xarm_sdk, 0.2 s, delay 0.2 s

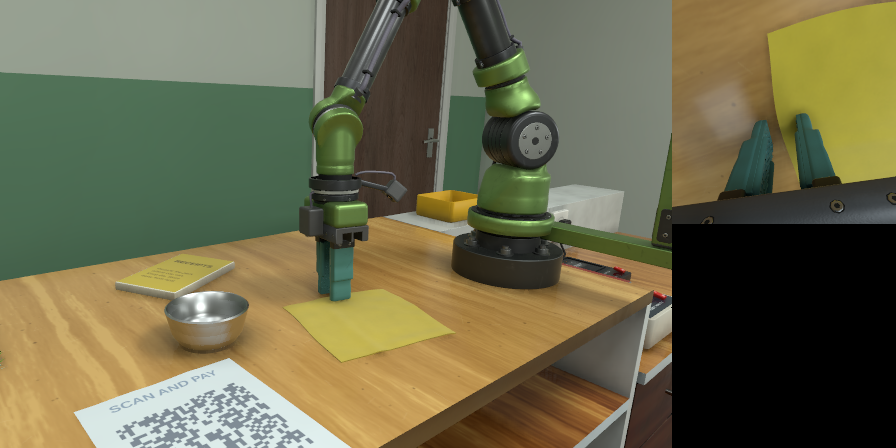R 302 -76 15, 1 5 -100, 20 98 5, 24. Camera 731 423 264, -63 -74 -24, -76 65 3
arm.set_servo_cartesian([301.6, -76.1, 14.5, 177.1, 0.1, 168.6])
arm.set_gripper_position(214)

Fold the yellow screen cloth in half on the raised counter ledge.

arm.set_servo_cartesian([302.0, -75.1, 12.1, 177.1, 0.1, 168.6])
arm.set_gripper_position(177)
